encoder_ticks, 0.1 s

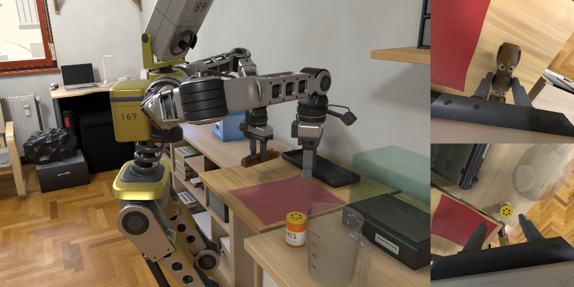R joints 127 67 -122 106 -76 89 -123, 408 -339 209, 0 -1 -100, -36 -93 1, 69. L joints 103 35 -118 123 -92 67 -61, 341 119 70, 0 0 -100, -55 83 0, 41. Torso joints 391. Base. Camera 175 -1191 568, 1 95 -32, 100 -2 -4
3498,2805,660,3257,1184,3066,645,69,3216,2452,705,3444,998,2815,1350,41,391,0,0,2048

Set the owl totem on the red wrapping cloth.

3444,2712,669,3201,1202,3006,767,59,3201,2402,725,3401,1012,2819,1460,31,391,0,0,2048
